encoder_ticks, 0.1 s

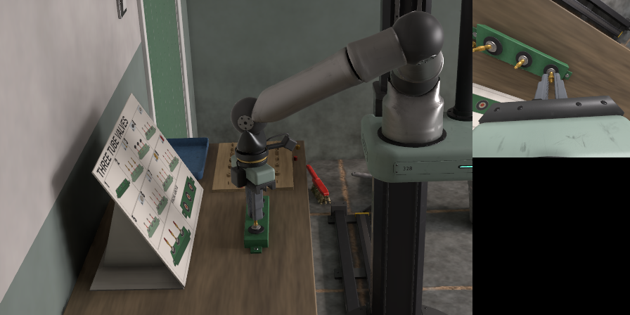R joints 3 59 -68 111 65 61 138, 341 -376 69, 0 0 -100, 86 51 0, 11. Torso joints 520. Base. Camera 1824 -294 893, -90 -7 -42, -5 100 -6
2082,2725,1271,3309,2793,2747,3618,11,520,0,0,2048

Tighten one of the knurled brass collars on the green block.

2083,2725,1273,3309,2794,2746,3617,21,520,0,0,2048
